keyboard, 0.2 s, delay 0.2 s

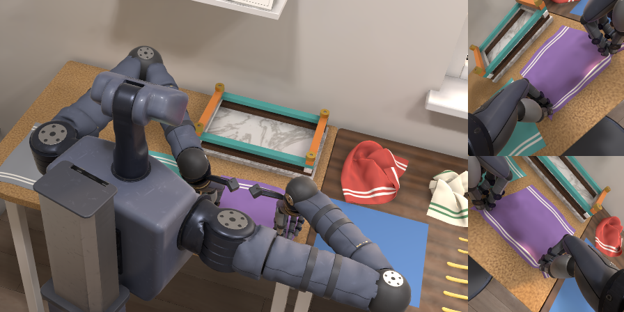R 219 1327 1119, -7 96 -26, 6 26 96, 0, tips 14 41 125, 22 51 126, 4 50 126, -13 47 122, -27 49 109. L 41 1327 1172, -8 96 -25, -47 -26 -85, 0, tips 15 -41 125, 21 -52 126, 5 -51 126, -12 -47 122, -28 -49 109. Base. Camera 2144, 5 69 72, 100 -8 0

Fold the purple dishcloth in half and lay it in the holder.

R> a2 f2 s8 k2 L> a3 f1 s7 k2
